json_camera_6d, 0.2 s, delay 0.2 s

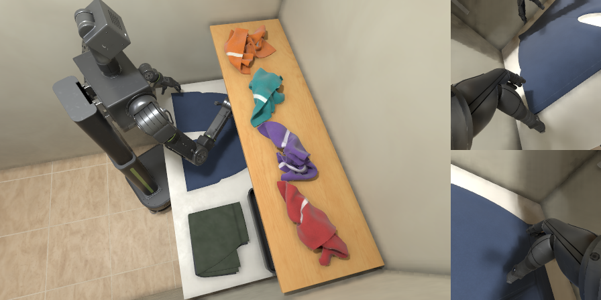R 45 -234 1385, -6 40 92, 45 -81 38, 81, tips 13 -10 103, 18 89 104, 3 90 105, -11 90 102, -24 88 86. L -318 -340 1414, -6 39 92, -97 19 -14, 81, tips 13 10 103, 18 -89 104, 3 -90 105, -11 -90 102, -24 -88 86. Base. Camera 1256, 6 -40 -92
{"right": {"position": [0.045, -0.234, 1.385], "rotation": [-0.891, -0.436, 0.129, 0.451, -0.808, 0.380], "gripper": 0.081, "thumb": [0.013, -0.010, 0.103], "index": [0.018, 0.089, 0.104], "middle": [0.003, 0.090, 0.105], "ring": [-0.011, 0.090, 0.102], "little": [-0.024, 0.088, 0.086]}, "left": {"position": [-0.318, -0.340, 1.414], "rotation": [0.227, 0.900, -0.373, -0.972, 0.185, -0.144], "gripper": 0.081, "thumb": [0.013, 0.010, 0.103], "index": [0.018, -0.089, 0.104], "middle": [0.003, -0.090, 0.105], "ring": [-0.011, -0.090, 0.102], "little": [-0.024, -0.088, 0.086]}, "base": [0.000, 0.000, 0.000]}

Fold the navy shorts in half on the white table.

{"right": {"position": [0.047, -0.234, 1.388], "rotation": [-0.891, -0.437, 0.127, 0.450, -0.807, 0.382], "gripper": 0.081, "thumb": [0.013, -0.010, 0.103], "index": [0.018, 0.089, 0.104], "middle": [0.003, 0.089, 0.105], "ring": [-0.011, 0.090, 0.102], "little": [-0.024, 0.088, 0.086]}, "left": {"position": [-0.316, -0.341, 1.416], "rotation": [0.227, 0.900, -0.373, -0.972, 0.185, -0.146], "gripper": 0.081, "thumb": [0.013, 0.010, 0.103], "index": [0.018, -0.089, 0.104], "middle": [0.003, -0.090, 0.105], "ring": [-0.011, -0.090, 0.102], "little": [-0.024, -0.088, 0.086]}, "base": [0.000, 0.000, 0.000]}
